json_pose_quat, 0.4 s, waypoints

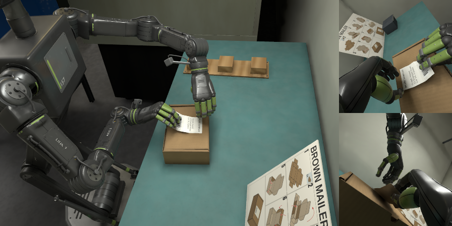R 474 -38 957, 87 -19 -45, 47 3 88, 0, tips 15 44 123, 21 53 126, 4 53 125, -11 43 119, -28 49 109. L 557 -10 983, 0 0 -100, -20 98 0, 31, tips 15 -24 124, 21 -70 125, 4 -70 125, -13 -70 122, -27 -73 110. Base. Camera 614 -738 1690, -16 70 -69, 99 12 -11
{"right": {"position": [0.474, -0.038, 0.957], "rotation": [0.430, 0.628, 0.576, 0.299], "gripper": 0.000, "thumb": [0.015, 0.044, 0.123], "index": [0.021, 0.053, 0.126], "middle": [0.004, 0.053, 0.125], "ring": [-0.011, 0.043, 0.119], "little": [-0.028, 0.049, 0.109]}, "left": {"position": [0.557, -0.010, 0.983], "rotation": [0.000, 0.099, -0.995, 0.002], "gripper": 0.031, "thumb": [0.015, -0.024, 0.124], "index": [0.021, -0.070, 0.125], "middle": [0.004, -0.070, 0.125], "ring": [-0.013, -0.070, 0.122], "little": [-0.027, -0.073, 0.110]}, "base": [0.000, 0.000, 0.000]}

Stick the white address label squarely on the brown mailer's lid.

{"right": {"position": [0.474, -0.039, 0.957], "rotation": [0.428, 0.626, 0.579, 0.301], "gripper": 0.001, "thumb": [0.025, 0.081, 0.101], "index": [0.019, 0.028, 0.112], "middle": [0.005, 0.036, 0.115]}, "left": {"position": [0.547, -0.038, 0.955], "little": [-0.027, -0.072, 0.110]}}
